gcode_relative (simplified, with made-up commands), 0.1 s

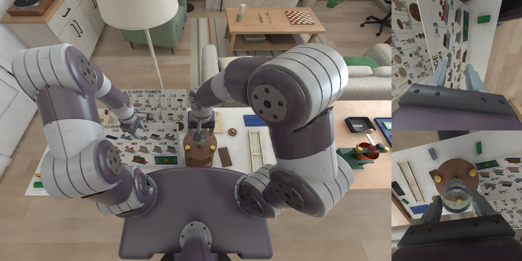R 305 -20 1105, 0 0 -100, -1 100 0, 70. L 345 266 1031, -1 0 -100, -98 20 1, 44. Base. Head 0 62. Camera 6 1 1685, 47 0 -88, 0 -100 0

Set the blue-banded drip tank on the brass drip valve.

T1 G91 G1 X0.0 Y0.0 Z0.0 A0.0 B0.0 C0.0 S74.8
